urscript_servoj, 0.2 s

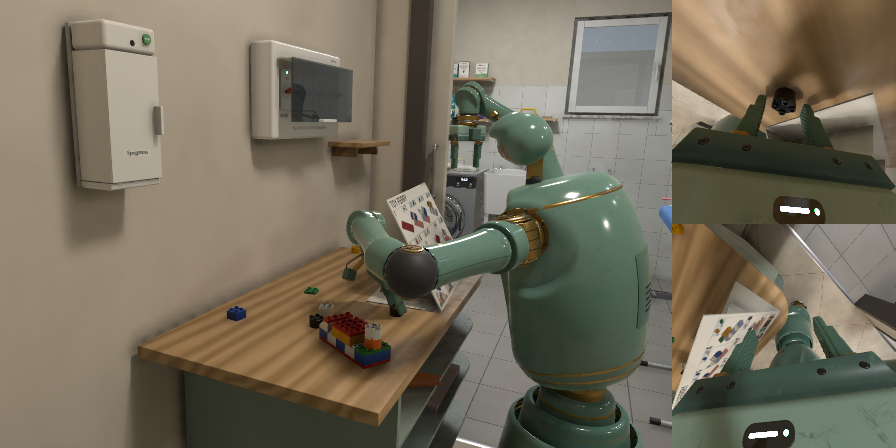R joints 165 50 -105 98 -112 152 19, 431 -273 1143, 0 0 -100, -49 -87 0, 77. L joints 93 78 -73 128 -102 109 66, 376 278 845, -26 -31 -92, 78 -63 0, 49. Torso joints 156. Base. Camera -151 1340 1276, 54 -82 -20, -83 -56 2
servoj([2.8885, 0.8661, -1.8260, 1.7040, -1.9497, 2.6507, 0.3233]) # right
rq_move(76) # right
servoj([1.6252, 1.3691, -1.2693, 2.2400, -1.7859, 1.8997, 1.1540]) # left
rq_move(142) # left
set_torso([0.156])
set_base([0.000, 0.000, 0.0000])

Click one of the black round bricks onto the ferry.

servoj([1.6109, 1.3711, -1.2748, 2.2445, -1.7913, 1.8784, 1.1608]) # left
